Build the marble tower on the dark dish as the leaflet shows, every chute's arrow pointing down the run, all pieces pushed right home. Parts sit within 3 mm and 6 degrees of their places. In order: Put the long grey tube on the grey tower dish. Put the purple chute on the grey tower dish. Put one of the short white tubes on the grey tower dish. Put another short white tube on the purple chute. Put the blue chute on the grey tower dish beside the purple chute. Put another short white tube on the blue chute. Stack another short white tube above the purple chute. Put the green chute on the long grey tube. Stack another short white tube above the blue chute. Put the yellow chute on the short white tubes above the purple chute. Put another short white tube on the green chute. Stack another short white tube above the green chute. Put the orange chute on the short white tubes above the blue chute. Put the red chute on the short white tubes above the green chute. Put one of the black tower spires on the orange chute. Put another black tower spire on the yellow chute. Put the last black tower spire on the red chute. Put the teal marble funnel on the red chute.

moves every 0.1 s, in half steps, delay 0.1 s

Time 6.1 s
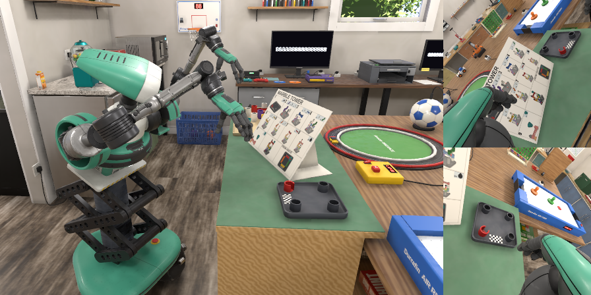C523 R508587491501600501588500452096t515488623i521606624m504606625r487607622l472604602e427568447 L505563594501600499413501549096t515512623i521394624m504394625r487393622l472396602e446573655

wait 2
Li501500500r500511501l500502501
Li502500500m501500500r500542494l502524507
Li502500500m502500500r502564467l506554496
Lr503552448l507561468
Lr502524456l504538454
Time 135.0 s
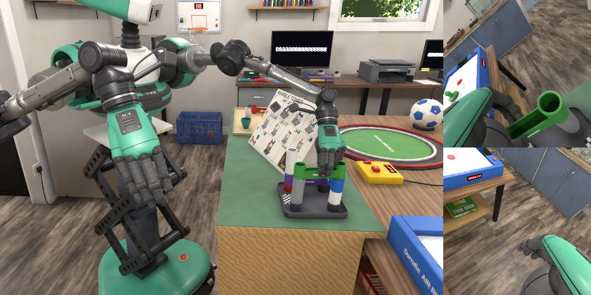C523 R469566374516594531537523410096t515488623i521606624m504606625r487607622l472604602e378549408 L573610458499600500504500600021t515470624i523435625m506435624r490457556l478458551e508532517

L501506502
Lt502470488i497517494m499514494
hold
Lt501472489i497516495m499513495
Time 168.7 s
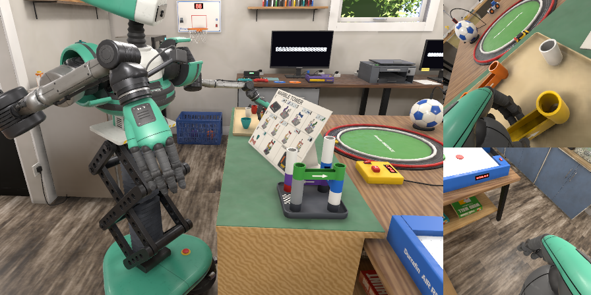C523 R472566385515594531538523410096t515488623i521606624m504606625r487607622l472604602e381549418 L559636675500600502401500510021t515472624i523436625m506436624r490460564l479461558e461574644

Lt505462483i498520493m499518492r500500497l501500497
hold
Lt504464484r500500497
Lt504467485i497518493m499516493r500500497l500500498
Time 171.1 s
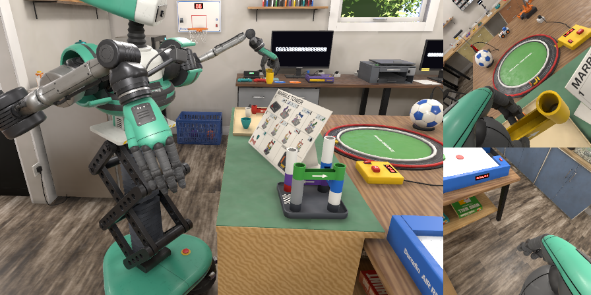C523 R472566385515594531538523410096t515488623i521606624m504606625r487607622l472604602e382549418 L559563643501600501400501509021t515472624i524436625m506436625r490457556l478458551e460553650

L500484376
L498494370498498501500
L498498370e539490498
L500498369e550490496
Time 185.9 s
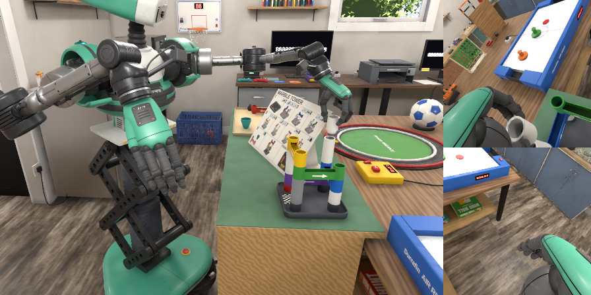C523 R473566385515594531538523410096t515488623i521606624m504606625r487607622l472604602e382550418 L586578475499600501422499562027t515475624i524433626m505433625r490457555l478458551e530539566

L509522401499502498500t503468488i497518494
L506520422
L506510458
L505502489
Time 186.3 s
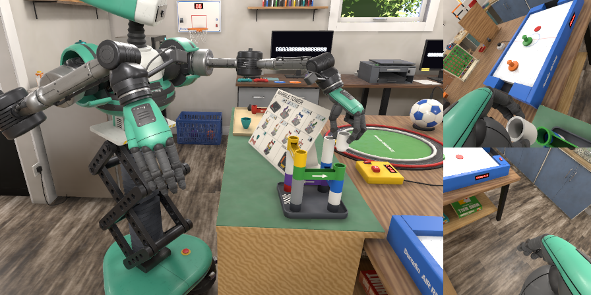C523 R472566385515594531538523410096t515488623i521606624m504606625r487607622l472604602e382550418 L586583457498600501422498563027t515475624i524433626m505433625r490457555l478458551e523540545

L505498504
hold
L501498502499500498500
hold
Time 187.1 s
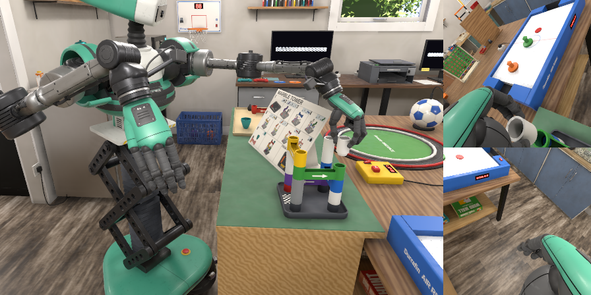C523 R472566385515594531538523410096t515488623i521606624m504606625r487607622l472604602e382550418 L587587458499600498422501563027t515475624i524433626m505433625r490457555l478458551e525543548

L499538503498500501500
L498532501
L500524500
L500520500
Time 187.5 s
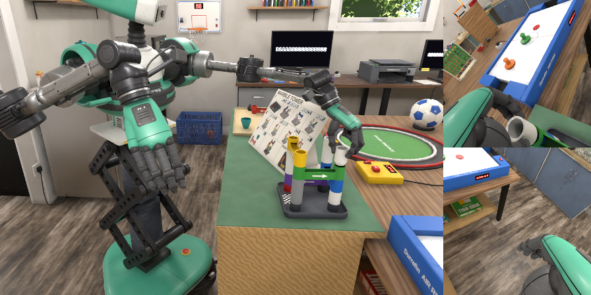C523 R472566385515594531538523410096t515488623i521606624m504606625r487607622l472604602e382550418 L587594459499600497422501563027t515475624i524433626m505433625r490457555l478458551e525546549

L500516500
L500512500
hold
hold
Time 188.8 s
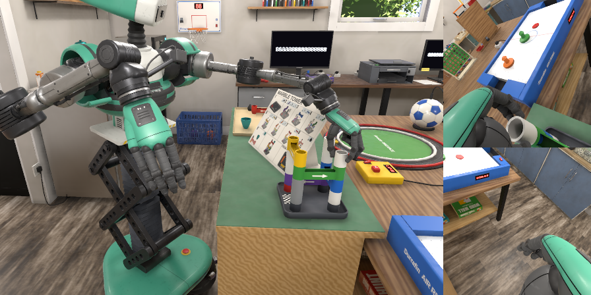C523 R472566385515594531538523410096t515488623i521606624m504606625r487607622l472604602e382550418 L587597459499600497422501563032t515478624i524430626m505431625r490457555l478458551e525547549

L500484500t500508500i500492500m500492500r500501504l500502503
L498472501t500507500m501492500l500501503
L498458501t500504500m501495500r500502507l501502506e502476503
L500450507r500501504l501501503e504472509
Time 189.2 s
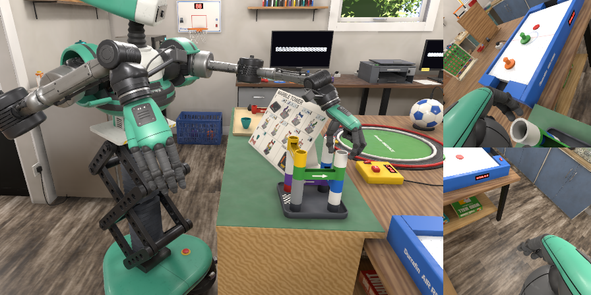C523 R472566385515594531538523410096t515488623i521606624m504606625r487607622l472604602e382550418 L587591459499600497422501563047t515485624i524423626m506423625r490459560l478459554e525545549

L498452533l500500502
L499458560r500500502l500500502
L499460582
L497462598r500500502
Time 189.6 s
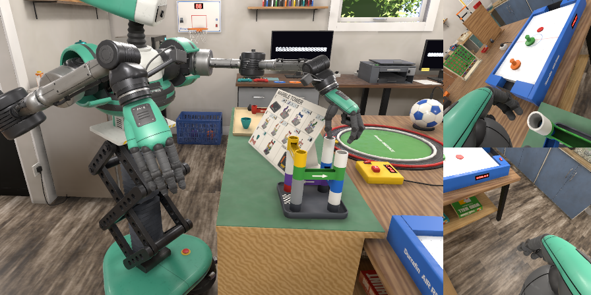C523 R472566385515594531538523410096t515488623i521606624m504606625r487607622l472604602e382550418 L587581470500600497422502563047t515484624i524422626m506423625r490459564l478460557e529541563

L494462611r500500502l500500501
L495462620l500500501e502488616
L494464626
L494466629r500500501
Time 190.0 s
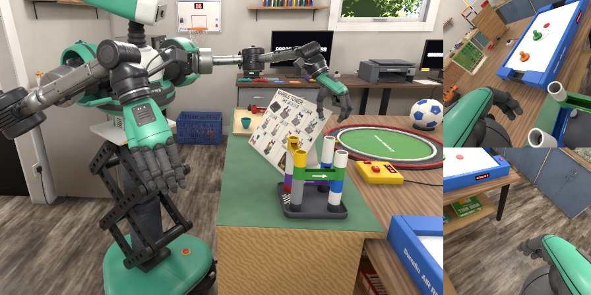C523 R472566385515594531538523410096t515488623i521606624m504606625r487607622l472604602e381549418 L586573495500600496422503563047t515484624i524422626m506423625r490459565l478460559e530539588

L495472630l501501501
L496478632503500501500
L494488633
L494496633
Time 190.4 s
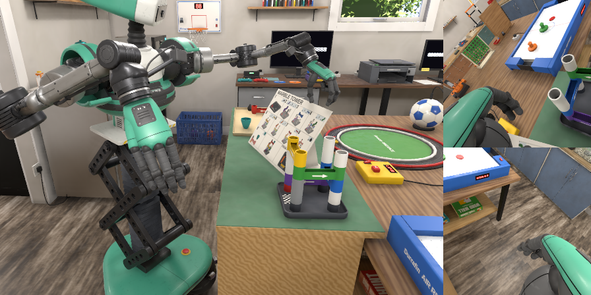C523 R472566385515594531538523410096t515488623i521606624m504606625r487607622l472604602e381549418 L585568523501600497422503563047t515484624i524422626m506423625r490460566l479461560e523540611

L494502633
L495504635
L495504635
L494504633
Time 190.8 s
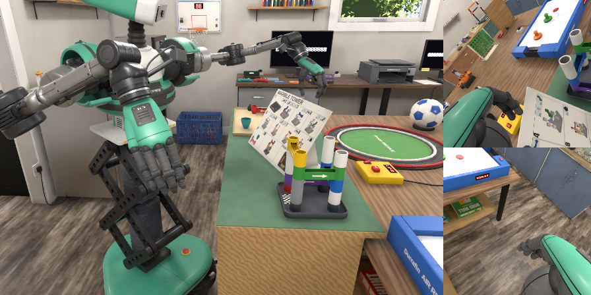C523 R472566385515594531538523410096t515488623i521606624m504606625r487607622l472604602e381549418 L584568553501600498422502562047t515484624i524422626m506423625r490460566l479461560e509540630

L493506631
L494508633503500501500e438504548
L496508632
L495506630501500502500
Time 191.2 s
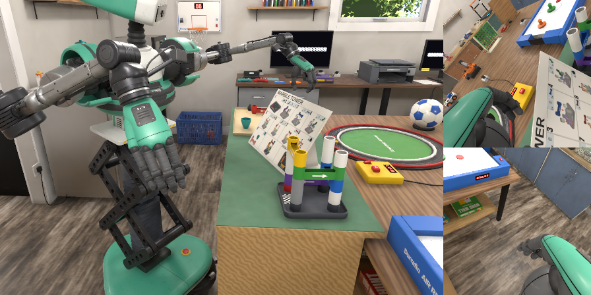C523 R472566385515594531538523410096t515488623i521606624m504606625r487607622l472604602e381549418 L583569582502600499422502562047t515484624i524422626m506423625r490460566l479461560e494540641

L496510632
L496510632
L495510630
L494514626
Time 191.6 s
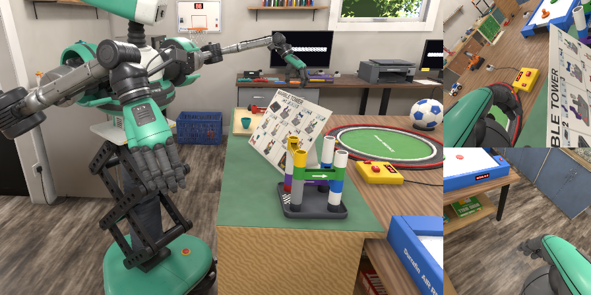C523 R472566385515594531538523410096t515488623i521606624m504606625r487607622l472604602e381549418 L582571611501600499422501562047t515484624i524422626m506423625r490460566l479461560e484541646

L496544603
L498578578e484516505
L499602556e491518504
L499612542502500499500e497516502
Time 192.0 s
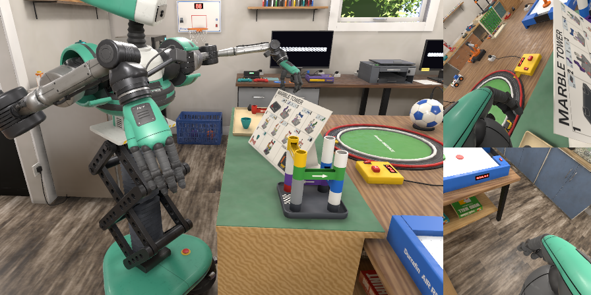C523 R472566385515594531538523410096t515488623i521606624m504606625r487607622l472604602e381549418 L582587630501600500422501562047t515484624i524422626m506423625r490460566l479461560e481543647

L498604530e500514500
L498590523502500499500e506514498
L499582520e512514497
L500582519e514516496
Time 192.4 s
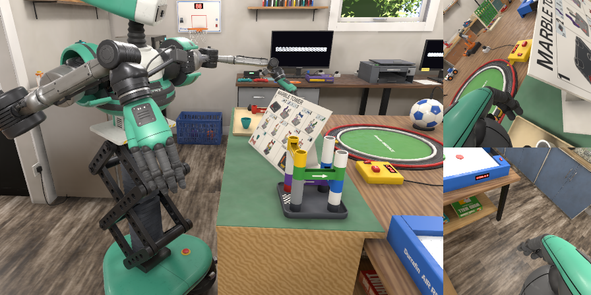C523 R472566385515594531538523410096t515488623i521606624m504606625r487607622l472604602e381549418 L581608636501600501422500563047t515484624i524422626m506423625r490460566l479461560e482546647

L499584520
L500576519
L499546513
hold
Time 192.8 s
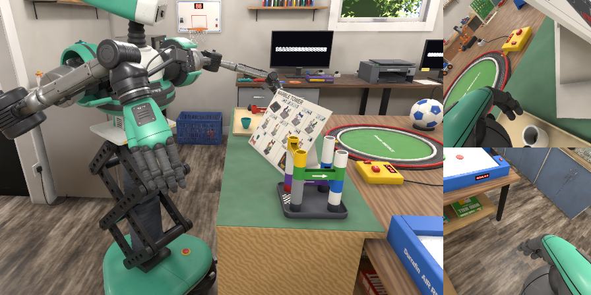C523 R473566385515594531538523410096t515488623i521606624m504606625r487607622l472604602e382550418 L581623640501600501422500562047t515484624i524422626m506423625r490460566l479461560e485549645

hold
hold
L500500500
hold
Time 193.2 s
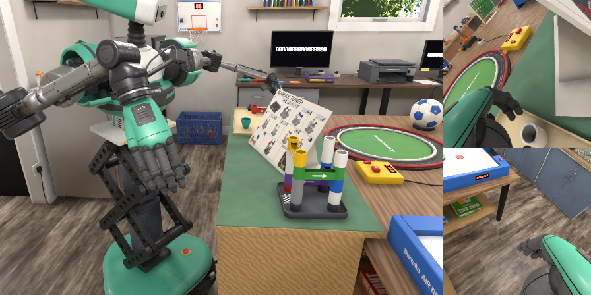C523 R472566385515594531538523410096t515488623i521606624m504606625r487607622l472604602e382549418 L581623640501600501422500562047t515484624i524422626m506423625r490460566l479461560e485549645

L500516500
L498542501501500502500
L498552501
L500542500
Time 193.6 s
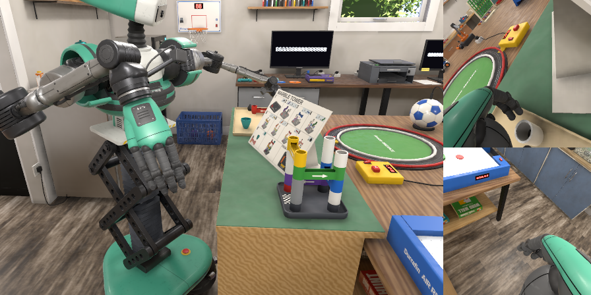C523 R472566385515594531538523410096t515488623i521606624m504606625r487607622l472604602e382550418 L581630640500600502422499562047t515484624i524422626m506423625r490460566l479461560e488551644

L500524500
L498510501
hold
hold
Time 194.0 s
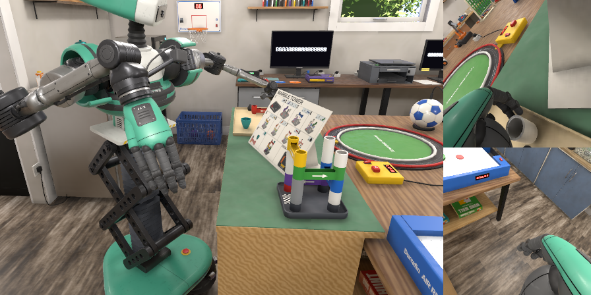C523 R472566385515594531538523410096t515488623i521606624m504606625r487607622l472604602e382550418 L581634640500600502422499562047t515484624i524422626m506423625r490460566l479461560e489552643

hold
Lt500495500i500507499m500505500
Lt500489500i500512499m500510500
Lt500488501i500512500m500511501
Lt500490500i500504500m500506500
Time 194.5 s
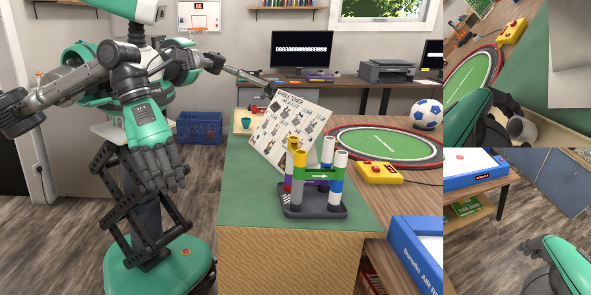C523 R472566385515594531538523410096t515488623i521606624m504606625r487607622l472604602e382550418 L581634640500600502422499562031t515477625i524431625m506431625r490460566l479461560e489552643

Lt501500500i499500500m500500499
L500500500t502485496i498507498m500507497r500500498l500500499
Lt503470489i498516495m499515494r500500497l500500497
Lt504460482i498521493m499519492
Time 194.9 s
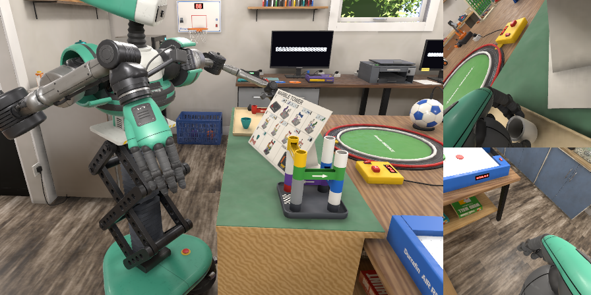C523 R472566385515594531538523410096t515488623i521606624m504606625r487607622l472604602e382550418 L581634640500600502422499562028t515475624i524432625m506431625r490460565l479461558e489552643

Lt504462483m499519492r500500497l501500497
Lt504461482i496523492m500521491r500500497l501499497
Lt505462483m500522491
Lr500500497l500500498
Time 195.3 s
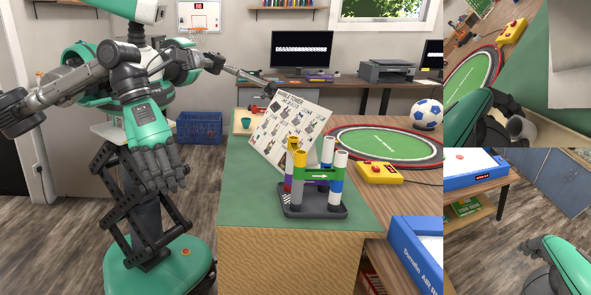C523 R472566385515594531538523410096t515488623i521606624m504606625r487607622l472604602e382550418 L581634640500600502422499562027t514474624i524433625m507431625r491460561l479460555e489552643

Lt506462483i497521492m498521491l500500498
L500488500t505464485i498520493m498519492r499500497l500500498
L500470500t505466486i498519494m499518493l500499498
L499444498t505467487i497518494r500499498
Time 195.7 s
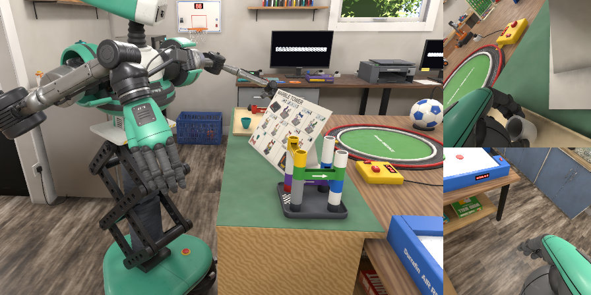C523 R472566385515594531538523410096t515488623i521606624m504606625r487607622l472604602e382550418 L581631640500600502422499562027t514474624i525433625m506432625r490460558l479460552e488551644

L499414498t505468488m500517494l500499499
L499390496t505470489i497517495m499516494l500499499
L501378494r499499499
L501374494t504471490i497516495
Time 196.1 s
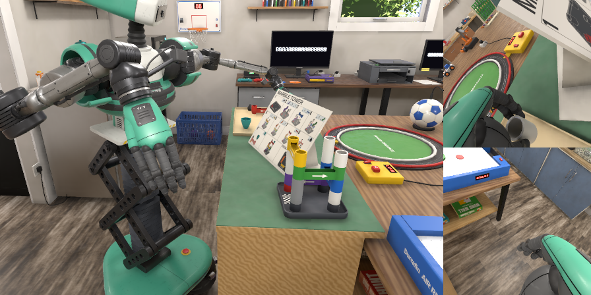C523 R472566385515594531538523410096t515488623i521606624m504606625r487607622l472604602e382550418 L581609639501600502422500562027t515474624i525433625m505432625r490459557l478459551e482546647

L500374493t503472490m500515494r499499499l500499500
L500374493r500498499
L500372493e508488497
L502376484t504470489i497517494m501516494e517494493
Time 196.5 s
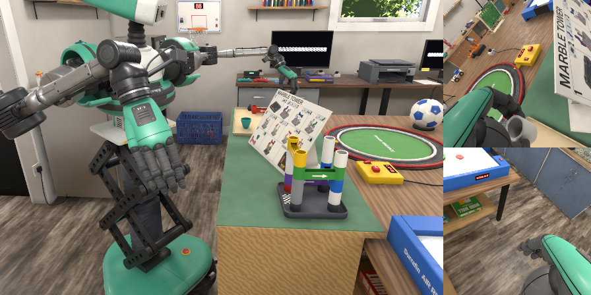C523 R472566385515594531538523410096t515488623i521606624m504606625r487607622l472604602e382549418 L581581637501600502422500562027t515474624i524432625m505432625r490457556l478458551e481542647

L503382472t504469488i497518494
L505410442
L504448404t504467488m499517493
L505476380
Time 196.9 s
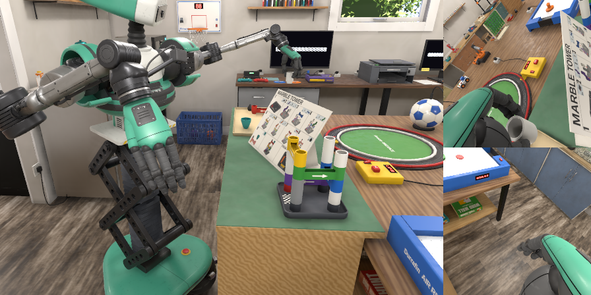C523 R472566385515594531538523410096t515488623i521606624m504606625r487607622l472604602e382550418 L582562624501600501422500562027t515475624i524433625m506432625r490457556l478458551e485540645

L505486372
L505492372
L505494372
L505496372
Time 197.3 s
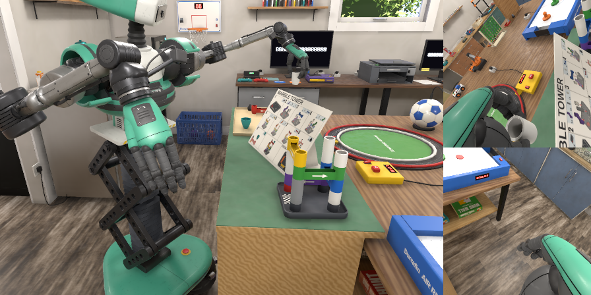C523 R472566385515594531538523410096t515488623i521606624m504606625r487607622l472604602e382550418 L583560596500600501422500563027t515475624i524433625m505432625r490457556l478458551e492539642

L505498372
L506500374
L506500374
L505502372
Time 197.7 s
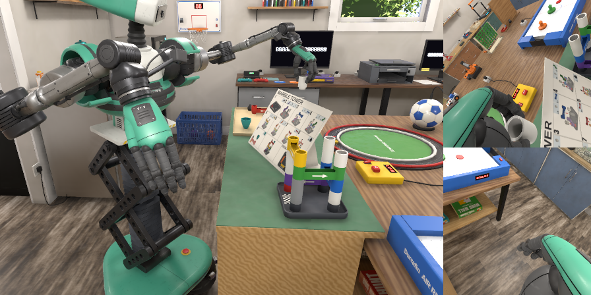C523 R472566385515594531538523410096t515488623i521606624m504606625r487607622l472604602e382550418 L584560568500600500422500563027t515475624i524433625m505432625r490457556l478458551e504539634

L505502372
L503502374
L504504375e558496428
L504506375
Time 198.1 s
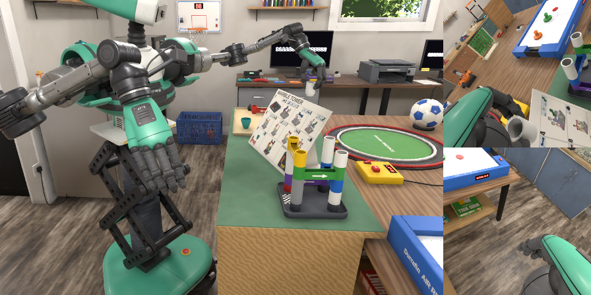C523 R472566385515594531538523410096t515488623i521606624m504606625r487607622l472604602e382549418 L585561540499600500422499563027t515475624i524433625m505432625r490457556l478458551e518540619

L506504374
L505510372t503467488i498518494
L505512372
L504514375
